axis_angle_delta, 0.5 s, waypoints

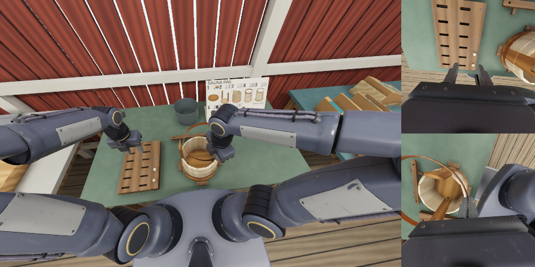R 265 -106 277, -1 -1 -100, -94 -35 1, 2. L 358 245 238, 0 0 -100, 0 -100 0, 45. Base. Camera 43 -9 771, 57 -7 -82, -13 -99 0

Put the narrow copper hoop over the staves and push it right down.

right position: -0.2 2.7 -0.4; rotation: 0.96 -0.26 -0.04 0.8; gripper: 0.0
left position: 0.0 0.0 0.0
base: 0.0 0.0 0.0
